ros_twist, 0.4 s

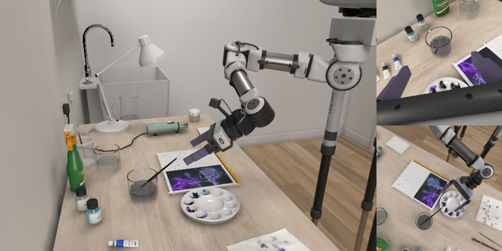R 787 89 182, 75 -33 -57, -40 -92 0, 110. Camera 999 899 575, -23 -91 -35, -97 24 -1

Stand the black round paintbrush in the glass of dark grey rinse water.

twist: {linear: {x: -0.015, y: 0.008, z: 0.011}, angular: {x: 0.00, y: 0.00, z: 0.00}}
gripper: {position: 0.110}
